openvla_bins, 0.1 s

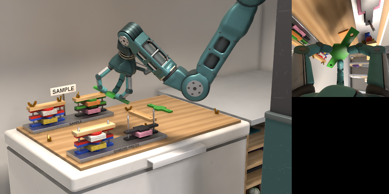R -119 -6 1679, -37 89 26, -22 19 -96, 42, tips 0 -32 138, 24 14 136, -24 14 136. Base. Camera 618, -1 -96 -27

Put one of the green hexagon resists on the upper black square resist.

139 130 124 132 108 110 46 128 128 128 128 128 128 128 128 128 128 128 128
